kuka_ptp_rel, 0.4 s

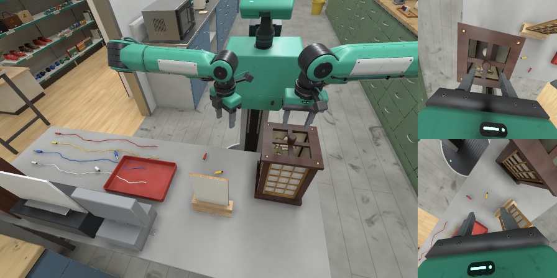R joints 123 37 -95 122 -60 89 -56, 411 -111 333, 0 0 -100, 65 76 0, 60. L joints 126 38 -96 116 -58 92 -103, 442 123 365, 0 0 -100, 0 -100 0, 56. Torso joints 616. Base. Camera 949 -17 819, -65 -20 -73, -21 97 -8

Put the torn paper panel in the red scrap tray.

R: PTP_REL {A1 0.00, A2 0.05, A3 0.00, A4 0.09, A5 -0.02, A6 -0.03, A7 0.04}
L: PTP_REL {A1 -3.48, A2 0.94, A3 -2.77, A4 3.79, A5 -5.19, A6 -4.37, A7 1.32}
L: GRIP(41.3)
